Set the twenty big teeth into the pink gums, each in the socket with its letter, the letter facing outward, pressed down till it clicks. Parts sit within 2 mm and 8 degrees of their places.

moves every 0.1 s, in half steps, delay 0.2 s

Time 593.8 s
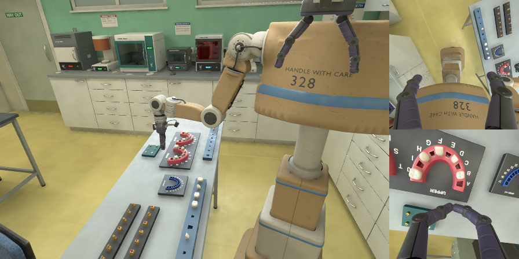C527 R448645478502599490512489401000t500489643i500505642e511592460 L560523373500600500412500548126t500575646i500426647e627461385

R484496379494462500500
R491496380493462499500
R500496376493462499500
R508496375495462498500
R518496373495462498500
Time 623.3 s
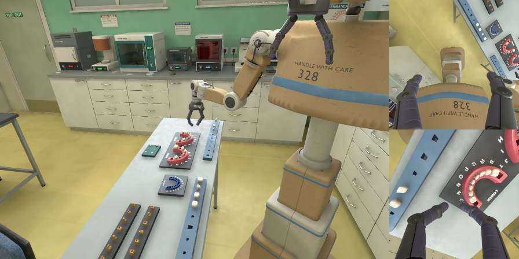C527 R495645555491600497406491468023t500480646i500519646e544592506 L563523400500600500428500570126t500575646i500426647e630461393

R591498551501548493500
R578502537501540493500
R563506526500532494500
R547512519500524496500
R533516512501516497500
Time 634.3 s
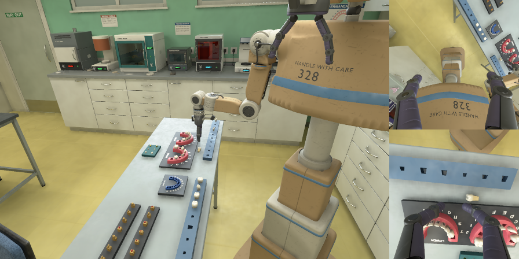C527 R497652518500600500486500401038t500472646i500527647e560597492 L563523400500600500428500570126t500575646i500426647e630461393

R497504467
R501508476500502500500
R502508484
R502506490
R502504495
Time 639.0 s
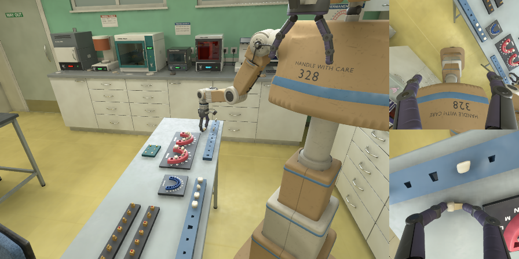C527 R505663571500600499440499420029t500478645i500524646e543587518 L563523400500600500428500570126t500575646i500426647e630461393

R492500512502584499500e463478509
R492500506502582499500e465476510
R491500504502582499500e466474512
R492500501499582498500
R496500500499582498500
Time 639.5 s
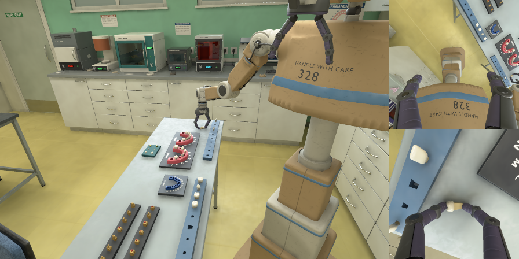C527 R502663575499600500401499483029t500477646i500523646e534581521 L563523400500600500428500570126t500575646i500426647e630461393

R497500499500580500500
R497500499500574500500
R498500496500562500500
R500500496500544500500
R503500497500528500500
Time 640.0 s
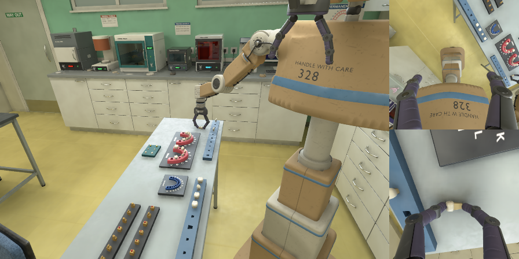C527 R500663576499600500414500550029t500477646i500523646e528575525 L563523400500600500428500570126t500575646i500426647e630461393

R505500496500514500500
hold
R506500498
hold
hold
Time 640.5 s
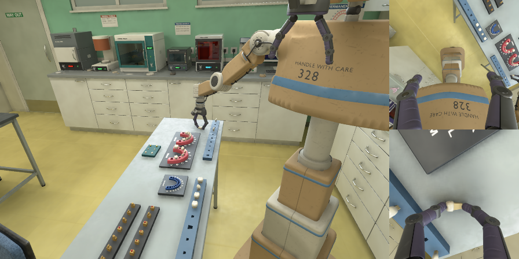C527 R499663576499600500424500565030t500476646i500523646e527574525 L563523400500600500428500570126t500575646i500426647e630461393

Rt500502500i500497500
Rt500499500i500499500
Rt500498500i500502500
Rt500496500i500504500
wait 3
Rt500497501i500503501
R506494498i500504501
R506486498t500496501
R504468498
R504446498t500499500i500501500
R504432498i500499500e494498496
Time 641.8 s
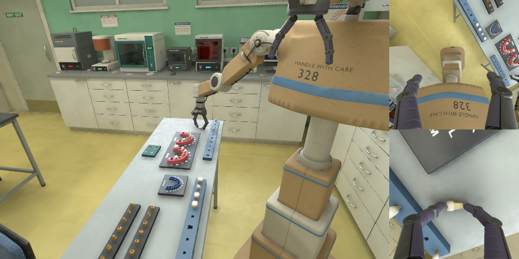C527 R499662575499600500424500565040t500472646i500528646e527575523 L563523400500600500428500570126t500575646i500426647e630461393

R504430498i500499500e495494504
R504438498
R504456498
R504472498
hold
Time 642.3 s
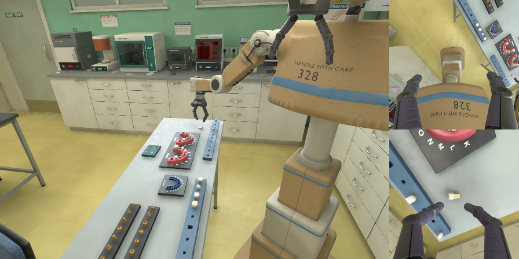C527 R499646575499600500424499565040t500471646i500528647e528576523 L563523400500600500428500570126t500575646i500426647e630461393

hold
hold
hold
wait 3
B498499499
B493496495
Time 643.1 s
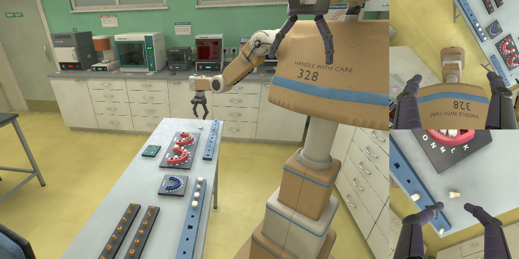C527 R499644575500600500424500565040t500471646i500528647e528575523 L563523400500600500428500570126t500575646i500426647e630461393

R504496500 B485493490
B477489485
B470485480
B464482476
B459480472
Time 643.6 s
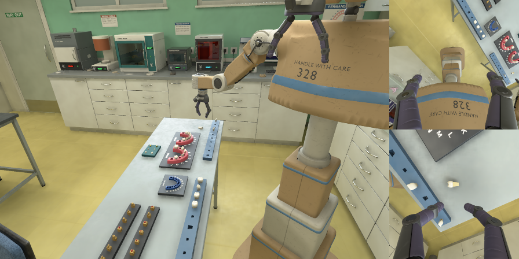C527 R507644587500600500426500567040t500471646i500528647e535575538 L564523410500600500431500572126t500575646i500426647e632460403

B455478469
B452477468
B451477467
B452477468
B454478469
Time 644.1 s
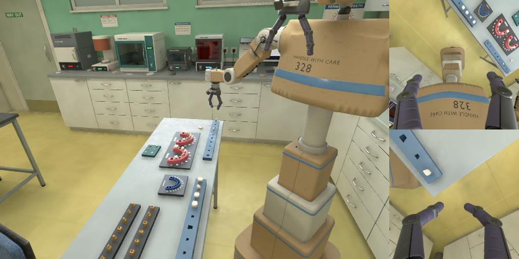C527 R532644624500600500434500575040t500471646i500528647e556575572 L570523441500600500439500579126t500575646i500426647e636460427

B456479470
B461481474
B468484479
B475487483
B482491488
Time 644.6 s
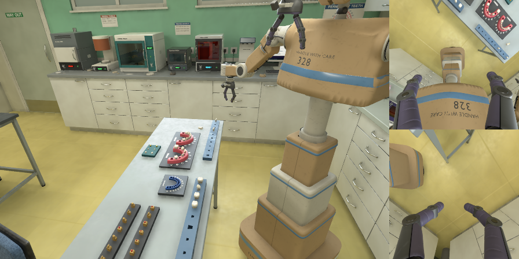C527 R561644656499600500442500582040t500471646i500528647e577576600 L579523471500600500448500586126t500575646i500426647e643460448

B491496494
hold
hold
hold
hold
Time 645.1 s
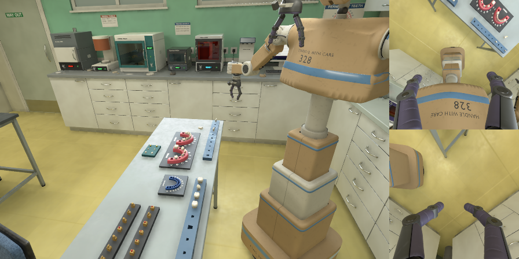C527 R570644664499600500445500584040t500471646i500528647e583576606 L582523478500600500451500587126t500575646i500426647e645460453

hold
hold
hold
hold
hold
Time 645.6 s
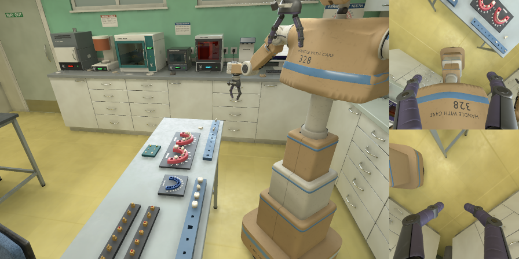C527 R570644664499600500445500584040t500471646i500528647e582575606 L582523478500600500451500587126t500575646i500426647e644461453

hold
hold
hold
hold
R499496492499490503500t500505500i500495500
R493496483497476503500
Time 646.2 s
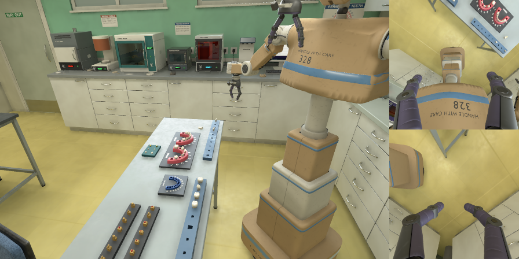C527 R570644664500600500445500584040t500471646i500528647e582575606 L582523478500600500451500587126t500575646i500426647e644461453

R484496472494458507500t500501500i500499500
R475496461492442508500t500508498i500489497
R468498450489426509500t500502500i500498500
R464498446484416509500t500507498i500490497
R461498443482410508500t500497501i500504501
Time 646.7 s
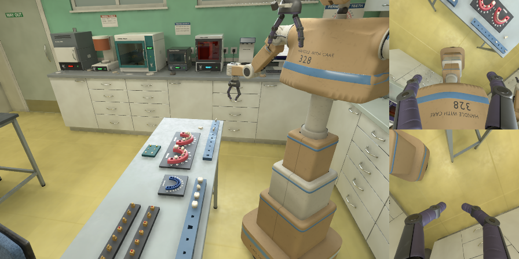C527 R563644656496600493415500552023t500479645i500519645e585580602 L582523478500600500451500587126t500575646i500426647e644461453

R460498441481408506500
R461498443481410501500i500506502
R458498442482410499500
R458498442481410497500
R457498440482410494500
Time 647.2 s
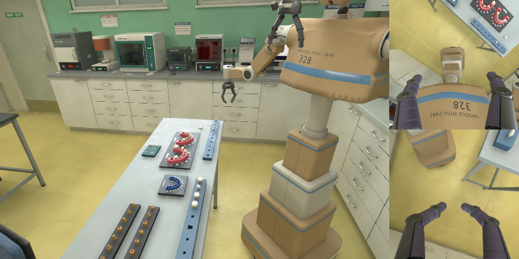C527 R552645640509597476405501470029t500476646i500522646e582581599 L582523478500600500451500587126t500575646i500426647e644461453

R457498440485412491500
R457498438488410488500
R458496437490410487500
R458496437492412486500
R458496435496410484500
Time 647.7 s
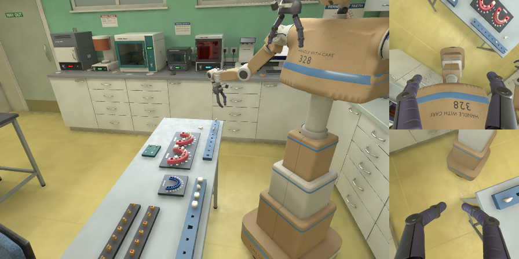C527 R541645624538591484459501409030t500476646i500523647e572578594 L581523478500600500451500587126t500575646i500426647e645460453

R460498435497410484500
R462498436499410483500
R463496437504412483500
R463496437507412486500
R464498435510410487500
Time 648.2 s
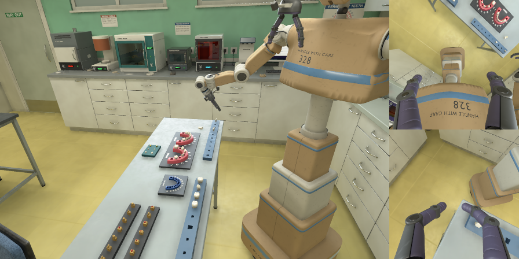C527 R529645608551582524542500409030t500476646i500523647e564578583 L581523478500600500451500587126t500575646i500426647e645460453

R467498436511412489500
R467498438513412490500
R467498438515412494500
R467498438516410497500 L504498500
R469498441517412499500
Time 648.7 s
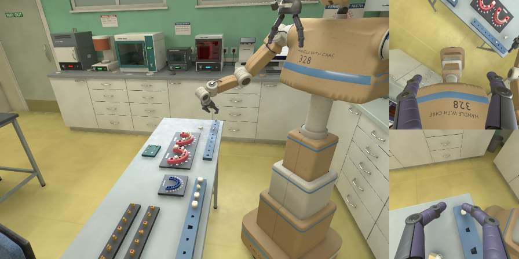C527 R518645592519572567596500472030t500476646i500523647e566582576 L582523478500600500451500587126t500575646i500426647e645460453

R469498441516410502500e502494532
R471498447515418505500e495482539
R474500453513426505500
R477500462509438505500
R484500472507452506500
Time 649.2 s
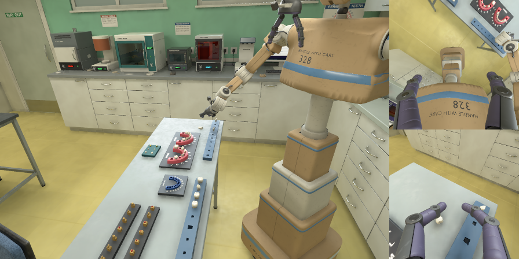C527 R507645577461560570587500548030t500476646i500523647e566579584 L582523478500600500451500587126t500575646i500426647e645460453

R489502479504466505500
R492504486503476503500
R497502493501486502500
R500500496500492500500
R501500497
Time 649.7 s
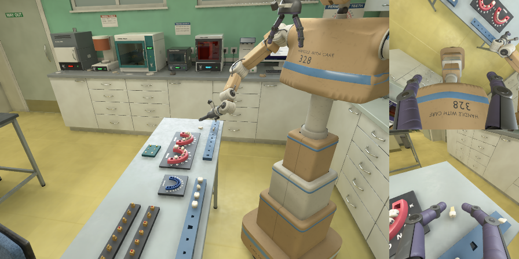C527 R503647572440556558569500572030t500476646i500523647e560573586 L582523478500600500451500587126t500575646i500426647e645460453

hold
hold
hold
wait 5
R503510501501498502500t500503499i500496499
R503526503501496502500t500506498i500491497
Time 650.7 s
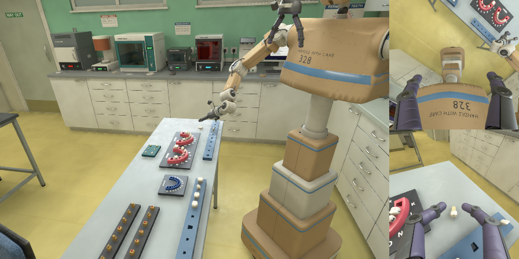C527 R503647571440556557568500573030t500476646i500523647e560573586 L582523478500600500451500587126t500575646i500426647e645460453

R504540500t500501500i500499500
R504548500498498501500i500503501
R501546502
R498542505
R495528504i500501500
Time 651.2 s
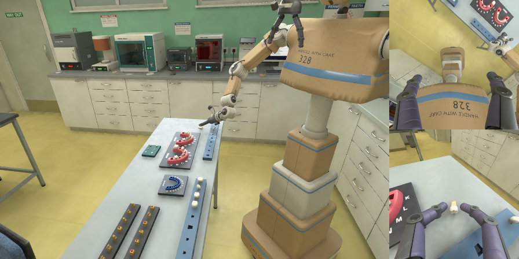C527 R503658572438555555567500575026t500478646i500521646e560575579 L582523478500600500451500587126t500575646i500426647e645460453

R495516504
R497506503
R501500502
hold
hold
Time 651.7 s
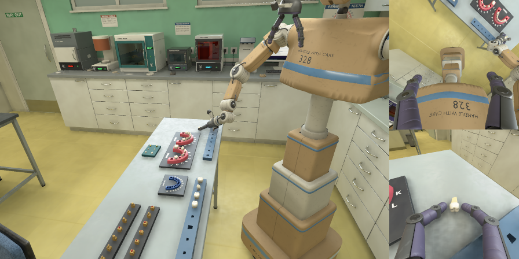C527 R501664573438556555567500575027t500478646i500522646e560577575 L582523478500600500451500587126t500575646i500426647e645460453

Rt500504500i500495500
hold
Rt500505500
Rt500504500i500495500
Rt500504500i500495500
Rt500502499i500497499
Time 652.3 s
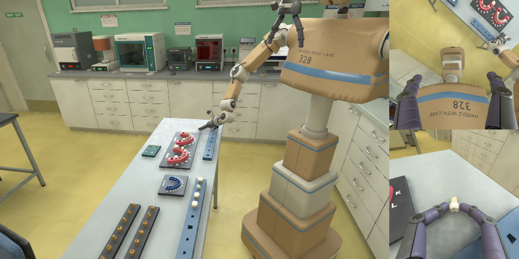C527 R502664573438556555566500575018t500483646i500518647e560577575 L582523478500600500451500587126t500575646i500426647e645460453

Rt500506497i500490496
Rt500511495i500483492
Rt500512495i500482492
R502488499t500512495i500482492
R502478499
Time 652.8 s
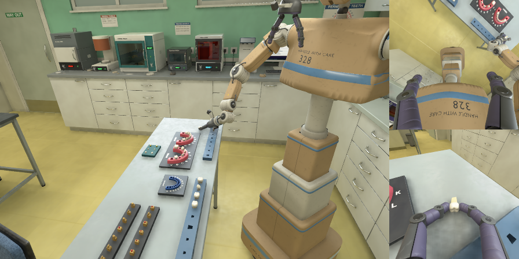C527 R502664573438556555566500575014t500484645i500516646e560577575 L582523478500600500451500587126t500575646i500426647e645460453

R503466501
R504456500
R503444501
R502440499
R502446499
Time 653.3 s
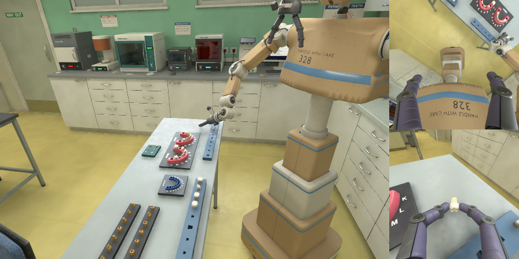C527 R502655574438556555566501575014t500485645i500516646e559573583 L582523478500600500451500587126t500575646i500426647e645460453

R502458499
R502472499
R502484499
hold
hold
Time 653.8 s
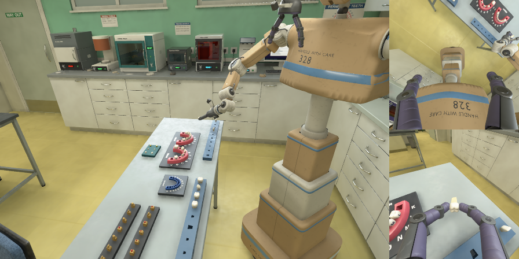C527 R501645573438556555566501575014t500485645i500516646e559570588 L582523478500600500451500587126t500575646i500426647e645460453

R504496500
hold
R504494498
R502482490498502496500
R502472480495506493500
R503476466489514489500
R504486453483520485500
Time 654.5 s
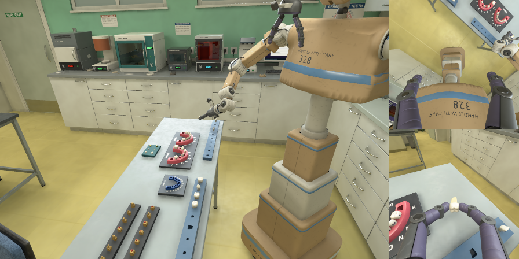C527 R502643572439557555567500574014t500485645i500516646e561572589 L582523478500600500451500587126t500575646i500426647e645460453

R504494442480524483500
R504494433476528480500
R506492430474530480500
R506494430471530482500
R506494430470528485500
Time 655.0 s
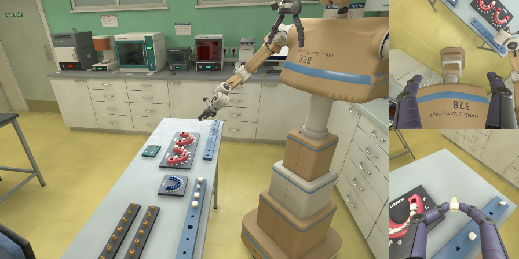C527 R503642558462576553582500558014t500485645i500516646e566582573 L582523478500600500451500587126t500575646i500426647e645460453

R507494428470530485500
R507494430470530486500
R507494428468528490500
R506494430466528492500
R506494430466530492500
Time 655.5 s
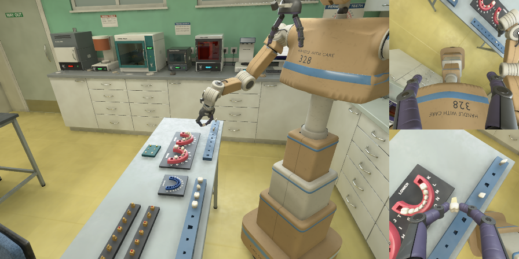C527 R504642538488592536594499533014t500485645i500516646e565582555 L582523478500600500451500587126t500575646i500426647e645460453

R508496432465530493500
R509496433465528495500
R507496434467528499500e512502467
R508496432465530499500e518504466
R510496431464530502500e524508468
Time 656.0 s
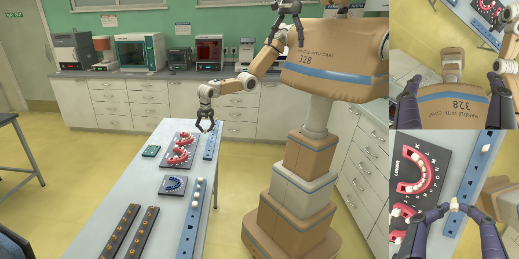C527 R506642519500600507600499507014t500485645i500516646e566581545 L582523478500600500451500587126t500575646i500426647e645461453

R509496433467530503500e527508471
R510498437467528505500
R509498444472524505500
R508506453476520506500
R506514463481516506500
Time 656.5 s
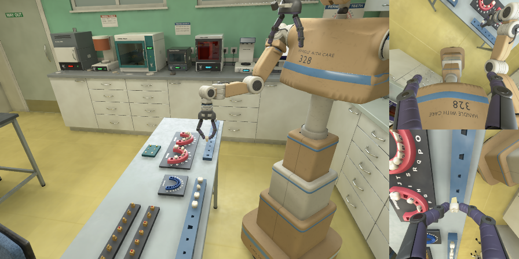C527 R507642500496597476598499480014t500485645i500516646e574583537 L582523478500600500451500587126t500575646i500426647e645461453

R505524472487512505500
R506530482493508503500
R504526490494504502500
R504520494
R503508497
